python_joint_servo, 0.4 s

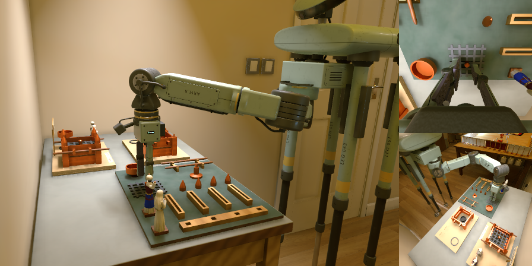R joints -49 99 83 86 81 98 -37, 786 51 62, 0 0 -100, 2 100 0, 26. Torso joints 591. Base. Camera 1008 834 383, -42 -87 -25, -90 43 3
arm.servo_j([-0.854, 1.734, 1.441, 1.498, 1.411, 1.710, -0.645])
arm.gripper.move(0.026)
torso.move(0.591)
base.move(0.000, 0.000, 0.000)

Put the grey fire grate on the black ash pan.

arm.servo_j([-0.855, 1.729, 1.448, 1.490, 1.419, 1.703, -0.634])
